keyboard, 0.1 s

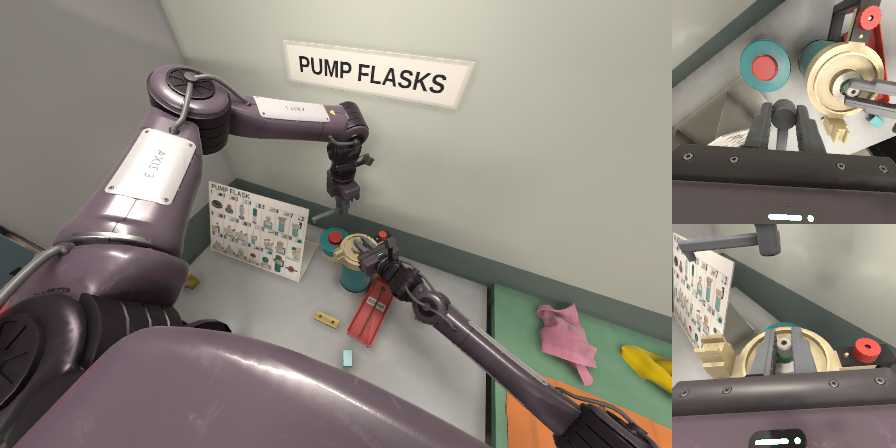R 77 585 408, -45 32 83, 88 -1 48, 15. L 19 517 493, 0 100 1, 49 1 -87, 25. Camera 847, 0 77 64, 100 0 0

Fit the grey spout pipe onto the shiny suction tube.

R> f1 x7 L> x8
